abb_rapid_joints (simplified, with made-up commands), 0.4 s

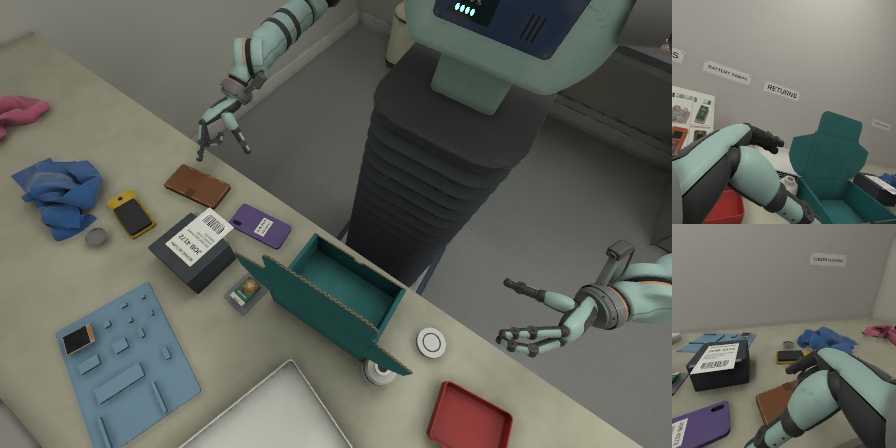R joints -28 35 5 120 39 -36 72, 348 -363 93, 49 52 -70, 77 -64 6, 60, tips 13 -11 103, 13 88 104, 5 36 63. L joints -8 67 -29 115 19 20 84, 362 231 174, 20 -92 -35, -95 -11 -28, 81, tips 13 10 103, 18 -89 104, 3 -89 105. Torso joints 344. Base. Camera 611 58 638, -42 -22 -88, -55 83 6
T_ROB_R: MoveAbsJ [-27.5,35.1,5.0,119.9,39.1,-35.5,71.9], v10, fine, tool0;
T_ROB_R: g_MoveTo 60.0;
T_ROB_R: Set_thumb [12.7,-10.6,103.2];
T_ROB_R: Set_index [13.0,87.6,104.3];
T_ROB_R: Set_middle [5.1,36.5,62.6];
T_ROB_L: MoveAbsJ [-7.9,67.3,-29.0,114.6,19.0,20.5,83.7], v10, fine, tool0;
T_ROB_L: g_MoveTo 80.6;
T_ROB_L: Set_thumb [12.7,10.3,103.3];
T_ROB_L: Set_index [17.8,-89.0,104.3];
T_ROB_L: Set_middle [3.4,-89.5,105.3];
Set_torso [343.8];
Set_base [0.0,0.0,0.0];

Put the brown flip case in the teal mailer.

T_ROB_R: MoveAbsJ [-18.5,54.0,-5.1,108.9,53.4,-33.4,63.2], v200, fine, tool0;
T_ROB_R: Set_thumb [12.6,-10.3,103.3];
T_ROB_R: Set_index [13.6,89.0,104.3];
T_ROB_R: Set_middle [5.1,36.8,62.7];
Set_base [-0.1,-0.1,0.0];
